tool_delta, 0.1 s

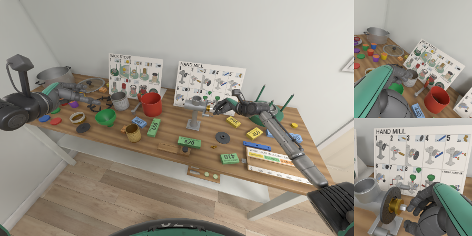R 202 488 525, -63 76 17, 26 0 97, 15, tips 15 32 124, 21 62 125, 4 62 125, -13 62 122, -27 65 109. L -303 283 387, 58 57 58, 71 1 -71, 96, tips 15 12 123, 21 -106 124, 4 -106 125, -13 -107 122, -28 -104 102. Base. Head 0 46. Camera 649, 0 72 70, 100 0 0

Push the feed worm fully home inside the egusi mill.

R505500505500500500499t500500500i500500500m500499500r500500500l500500500 L500500500 B500500500
